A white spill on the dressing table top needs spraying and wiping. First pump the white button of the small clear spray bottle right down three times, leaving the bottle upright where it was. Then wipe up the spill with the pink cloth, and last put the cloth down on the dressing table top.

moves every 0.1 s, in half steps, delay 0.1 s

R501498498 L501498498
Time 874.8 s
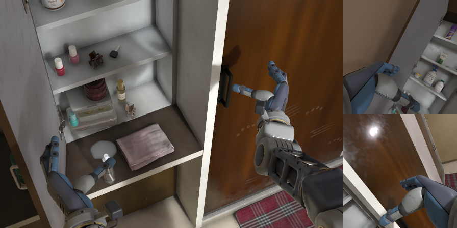C555 R547737442442517580581499559080t513490603i518589604m503590605r489590602e566683327 L465704374528513595595514471081t513510603i518411604m503411605r489410602e532696264

Rt506503501i500503499m500501500
Rt531522501i501508497m500508499r500503499
Rt549548489i503521488m500521494r499511496
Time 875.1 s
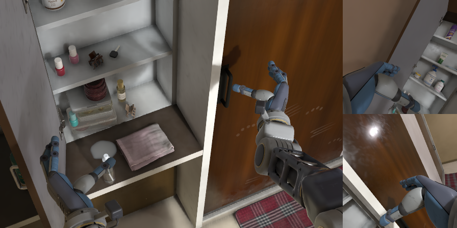C555 R547737442442517580581499559080t516491604i518590604m503590605r489590602e566683327 L465704374528513595595514471081t513510603i518411604m503411605r489410602e532696264

Rt543570472i504527481m500528489r497524487
Rt511576460i504523481m500526486r496526483
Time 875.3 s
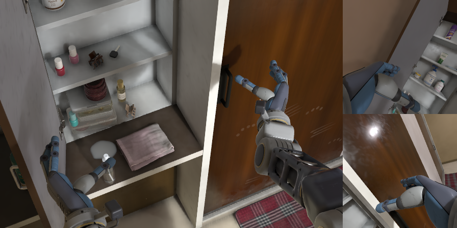C555 R547737442442517580581499559072t552518601i519602598m503604603r489597600e566683327 L465704374528513595595514471081t513510603i518411604m503411605r489410602e532696264

Rt489555468i502514486m500519486
Ri501503497m501508493r499507493
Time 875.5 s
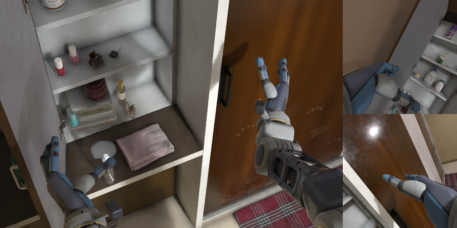C555 R547737442442517580581499559032t561576568i522618585m503623591r486617586e566683327 L465704374528513595595514471081t513510603i518411604m503411605r489410602e532696264

Rt489508497i499499501m500501499
Rt494496505i494479516m500481512r500491508
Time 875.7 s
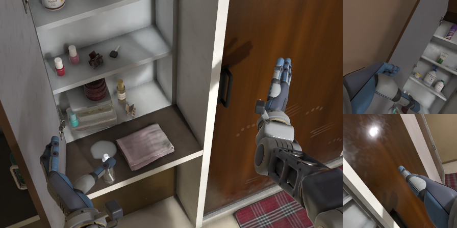C555 R547737442442517580581499559026t553584564i522618584m504626588r486619585e566683327 L465704374528513595595514471081t513510603i518411604m503411605r489410602e532696264

Rt493483510i492450524m500437513r502456517
Rt485471509i494433517m501417483r505424498
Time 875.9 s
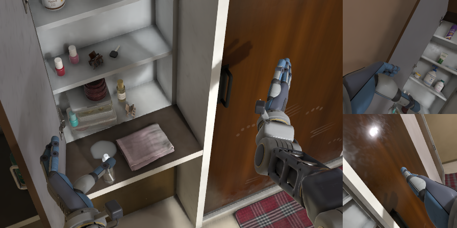C555 R547737442442517580581499559009t547579570i517599600m503602602r486606595e566683327 L465704374528513595595514471081t513510603i518411604m503411605r489410602e532696264

Rt475463501i497446506m502435464r506428465
Rt477468495m501471465r503458456
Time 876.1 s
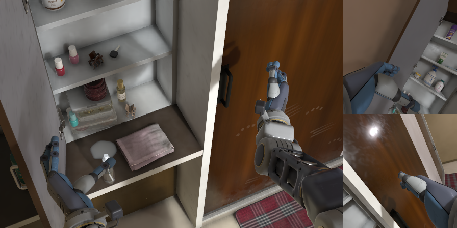C555 R547737442442517580581499559000t539565574i514562608m504551592r490558596e566683327 L465704374528513595595514471081t513510603i518411604m503411605r489410602e532696264

Rt484479496i500493499m501494485
Rt492491497i500496499m500498494
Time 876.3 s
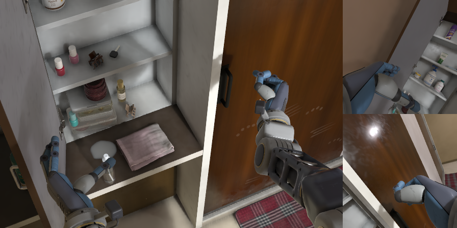C555 R547737442442517580581499559000t525544571i514543605m505538568r491534562e566683327 L465704374528513595595514471081t513510603i518411604m503411605r489410602e532696264

Rm500499495r500500496
R495504498501498498500t499499499i500498499
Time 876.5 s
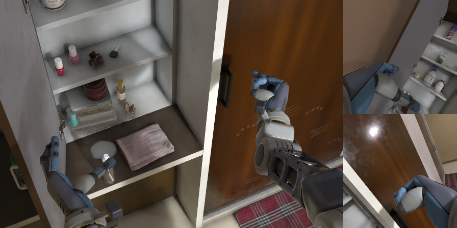C555 R547737442442517580581499559000t520539570i514543605m505537566r492533557e566683327 L465704374528513595595514471081t513510603i518411604m503411605r489410602e532696264

R486510498501494492500t499499499i500498499
R475522497500488485500t499499499
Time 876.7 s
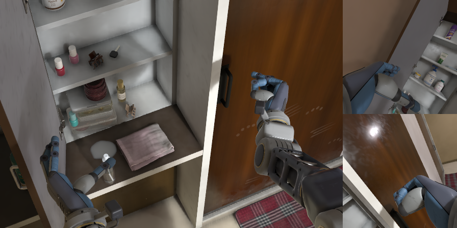C555 R546738442441517579580498560000t520538569i514541605m505537563r492534556e568683328 L465704374528513595595514471081t513510603i518411604m503411605r489410602e532696264

R462532496501482478500t499499499i500501500
R454540495501478474500t499500499i500501501
